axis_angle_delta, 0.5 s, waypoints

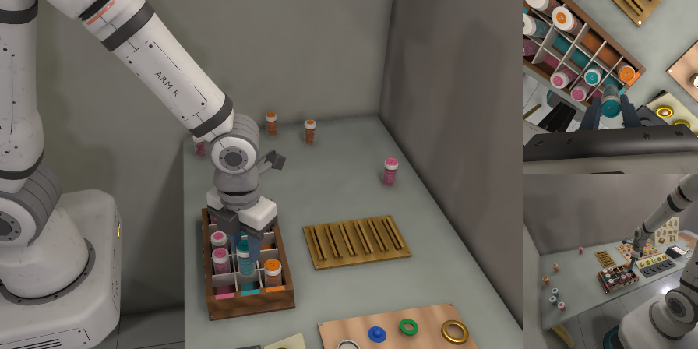R 411 -78 115, 0 0 -100, 65 -76 0, 30. Base. Camera 347 -622 704, 14 78 -61, 97 -22 -5

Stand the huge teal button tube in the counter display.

position: -0.1 0.0 -1.7; rotation: -0.33 -0.94 -0.08 0.3; gripper: 2.5
base: 0.0 0.0 0.0
